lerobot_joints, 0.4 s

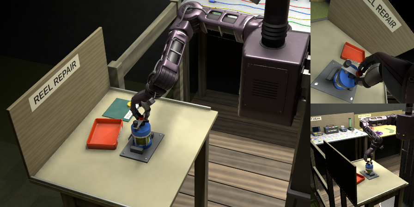R joints 90 22 -114 114 44 -79 114, 472 -11 131, -2 1 -100, 99 -15 -2, 21, tips 13 22 105, 20 56 105, 5 56 105, -8 34 51, -18 33 46. Torso joints 753. Base. Camera -99 1067 1075, 35 -73 -59, -92 -39 -6
{"j1.pos": 90.3, "j2.pos": 21.7, "j3.pos": -114.4, "j4.pos": 114.1, "j5.pos": 44.1, "j6.pos": -79.2, "j7.pos": 113.5, "grip.pos": 26, "thumb_x.pos": 13.3, "thumb_y.pos": 22.5, "thumb_z.pos": 104.5, "index_x.pos": 20.2, "index_y.pos": 56.0, "index_z.pos": 104.9, "middle_x.pos": 4.6, "middle_y.pos": 56.0, "middle_z.pos": 104.8, "ring_x.pos": -7.8, "ring_y.pos": 33.6, "ring_z.pos": 50.9, "little_x.pos": -17.9, "little_y.pos": 32.7, "little_z.pos": 45.5, "t1.pos": 753.5, "forward.pos": 0.0, "left.pos": 0.0, "turn_left.pos": 0.0}

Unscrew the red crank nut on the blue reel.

{"j1.pos": 103.2, "j2.pos": -1.1, "j3.pos": -130.7, "j4.pos": 95.8, "j5.pos": 82.5, "j6.pos": -81.6, "j7.pos": 154.7, "grip.pos": 14, "thumb_x.pos": 12.4, "thumb_y.pos": 29.1, "thumb_z.pos": 104.6, "index_x.pos": 20.2, "index_y.pos": 51.3, "index_z.pos": 105.0, "middle_x.pos": 5.5, "middle_y.pos": 54.1, "middle_z.pos": 104.9, "ring_x.pos": -8.8, "ring_y.pos": 33.7, "ring_z.pos": 55.3, "little_x.pos": -17.9, "little_y.pos": 32.7, "little_z.pos": 50.2, "t1.pos": 754.0, "forward.pos": 0.2, "left.pos": 0.0, "turn_left.pos": 0.0}
